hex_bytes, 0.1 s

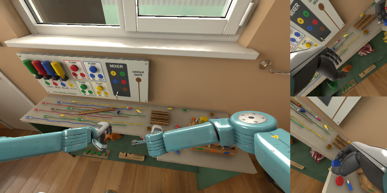R 51 576 270, 0 100 0, 27 0 96, 25, tips 16 26 124, 21 66 126, 4 66 126. L -196 539 263, 0 100 -1, -14 -1 -99, 35, tips 15 -22 124, 21 -72 126, 4 -72 126. Base. Camera 640, 0 69 72, 100 0 0

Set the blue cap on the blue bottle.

800800800800800800E30800800800800800800800800800800800800800800800A258008008008008008008008008007FA784815
